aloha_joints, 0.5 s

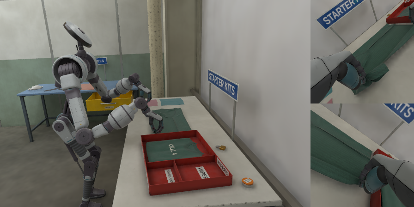R joints 29 25 -8 115 19 -87 17, 648 -277 854, -6 0 -100, 100 -1 -6, 0, tips 23 53 150, 30 72 154, 6 71 153. L joints 31 36 -14 129 33 -91 21, 576 222 939, -4 0 -100, -97 23 4, 0, tips 22 -55 150, 31 -71 154, 6 -68 153. Torso joints 510. Base. Camera 609 -1814 1539, 3 96 -29, 100 -4 -4
[0.536, 0.625, -0.238, 2.254, 0.574, -1.596, 0.367, 0.00, 0.022, -0.055, 0.150, 0.031, -0.071, 0.154, 0.006, -0.068, 0.153, 0.507, 0.440, -0.133, 2.000, 0.336, -1.516, 0.298, 0.00, 0.023, 0.053, 0.150, 0.030, 0.072, 0.154, 0.006, 0.071, 0.153, 0.510, 0.000, 0.000, 0.000]

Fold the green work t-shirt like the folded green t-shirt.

[0.728, 0.585, -0.281, 2.096, 0.613, -1.667, 0.340, 0.00, 0.025, -0.073, 0.142, 0.029, -0.055, 0.148, 0.007, -0.063, 0.150, 0.571, 0.435, -0.146, 1.954, 0.353, -1.562, 0.291, 0.00, 0.025, 0.071, 0.142, 0.029, 0.056, 0.148, 0.006, 0.064, 0.150, 0.510, 0.000, 0.000, 0.000]
